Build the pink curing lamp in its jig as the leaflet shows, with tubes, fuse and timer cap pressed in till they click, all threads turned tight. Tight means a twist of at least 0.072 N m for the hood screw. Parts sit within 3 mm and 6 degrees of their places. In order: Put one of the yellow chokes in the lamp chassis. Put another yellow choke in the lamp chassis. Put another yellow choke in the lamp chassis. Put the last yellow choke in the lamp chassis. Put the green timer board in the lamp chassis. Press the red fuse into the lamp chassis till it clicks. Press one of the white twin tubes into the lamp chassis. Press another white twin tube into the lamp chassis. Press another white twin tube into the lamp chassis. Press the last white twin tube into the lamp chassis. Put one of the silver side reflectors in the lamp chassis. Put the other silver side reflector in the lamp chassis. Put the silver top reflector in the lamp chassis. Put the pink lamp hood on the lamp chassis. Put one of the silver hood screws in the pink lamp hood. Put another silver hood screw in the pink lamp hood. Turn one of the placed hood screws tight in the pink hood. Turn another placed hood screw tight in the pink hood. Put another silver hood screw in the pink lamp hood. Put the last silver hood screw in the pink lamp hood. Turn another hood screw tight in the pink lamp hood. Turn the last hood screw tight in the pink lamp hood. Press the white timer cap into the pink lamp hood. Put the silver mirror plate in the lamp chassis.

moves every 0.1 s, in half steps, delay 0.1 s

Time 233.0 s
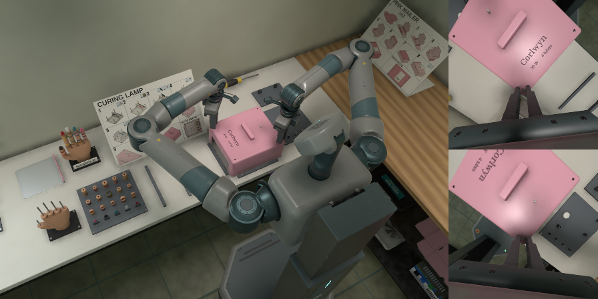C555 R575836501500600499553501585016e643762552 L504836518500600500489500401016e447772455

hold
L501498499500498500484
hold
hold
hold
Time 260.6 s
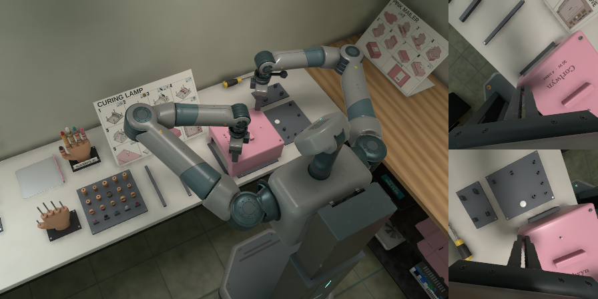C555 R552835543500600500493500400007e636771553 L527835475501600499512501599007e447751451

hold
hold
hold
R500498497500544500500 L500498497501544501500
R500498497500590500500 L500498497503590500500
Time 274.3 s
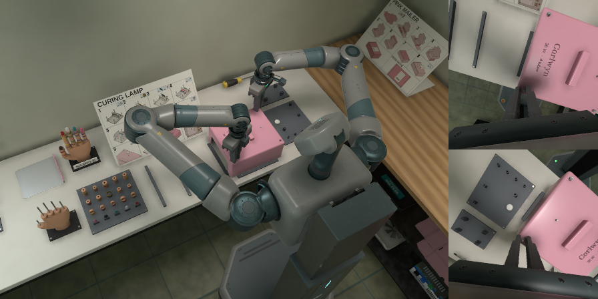C555 R552836542500600499472500404015e636771553 L527836475500600499532500595015e447754451

R500498497500452500500 L501498499500452500500
Le501494499
R500498500501498501485 L501498499500498500485
R501498499
hold
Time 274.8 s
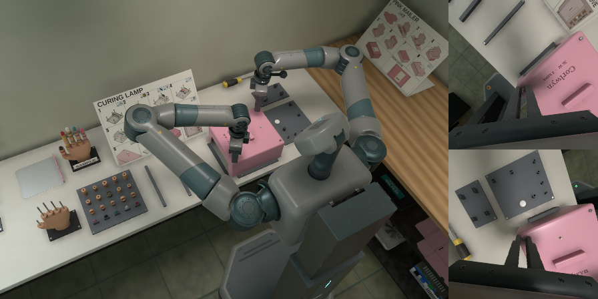C555 R552836543500600500492500400008e636771553 L527836475501600499512500599007e447752451

hold
hold
hold
hold
hold
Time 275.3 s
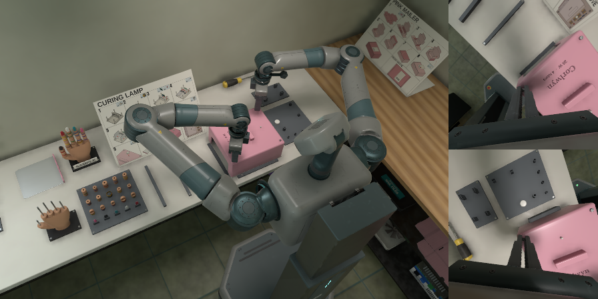C555 R552836543499600500492500400008e637771553 L527836475501600499512501599007e447752451

hold
L504500498
hold
hold
R501498496499506499500 L504500498500506500500
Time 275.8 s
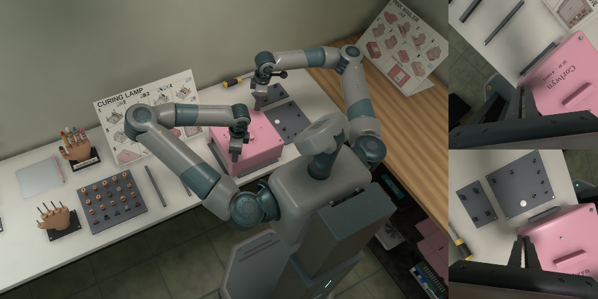C555 R552836543500600500492500400008e637771553 L527836475500600499512501599007e447752451

R501498496499544499500 L504500498501544499500
R501498496500588500500 L503500497501588499500
R501498496500622500500e497492500 L503500497501622499500e494522500
R501498496500634500500 L503500497501634499500
R501498496500636500500 L503500497501636499500
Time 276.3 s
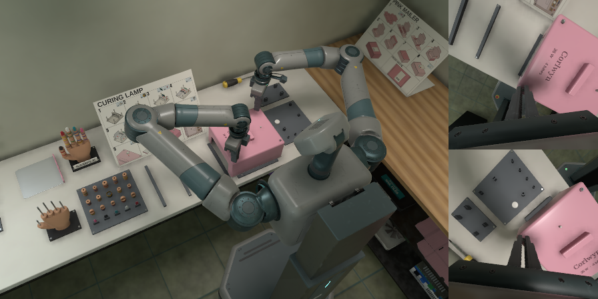C555 R552836543500600500436500423008e636770553 L527836475500600500567500575007e447755452

R501498496500634500500 L503500497500636497500e494524500
R501498496500634500500 L503500497500636497500
R503498497499636501500e496490499 L503500497500638497500
R503498497499636501500 L503500497501636499500
R503498497499636501500 L503500497501636499500
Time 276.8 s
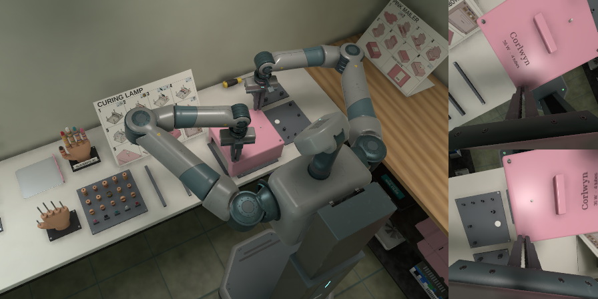C555 R552836543500600500401500513008e636768553 L527836475500600499599500483007e446759452

R503498497500636500500 L503498497501636499500e497520500
R503498497500636500500 L503498497501636499500
R503498497500636500500e496488499 L503498497501636499500
R503496497500636500500 L503498497500636500500
R503496497499636499500 L503498497500636500500e496520502
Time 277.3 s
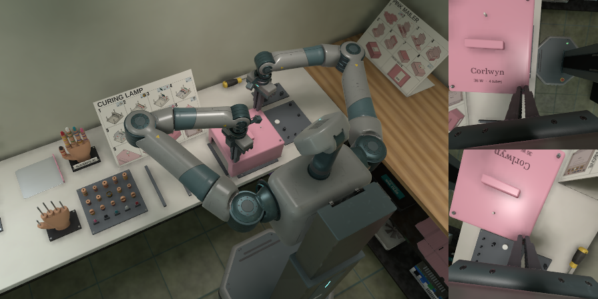C555 R552836543500600500450499587008e636766552 L527836475500600500547500412007e446763453

R504496496499634499500 L503498497500636500500
R504496496500634500500 L503498497501636499500
R504496496500636500500e499488499 L501498499501636499500e499522499
R504496496500636500500 L501498499501636499500
R504496496499636499500 L501498499500636500500e497516500
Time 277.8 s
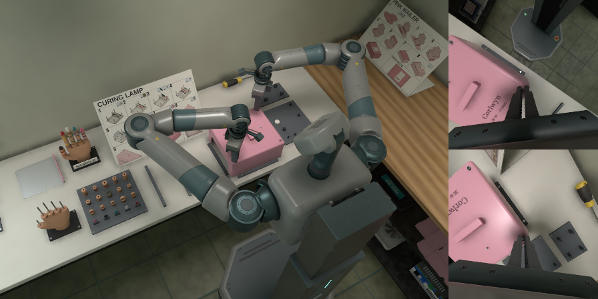C555 R552836543500600500547500588008e637764552 L527836475501600500449500414007e445767453

R503496494499636499500 L501498499500636500500
R503496494499636499500 L501498499500636500500
R503496494500636500500 L503498497501636499500e501518501
R503496494500634500500 L504498498501636499500
R503496494500634500500e494484497 L504498498501636499500
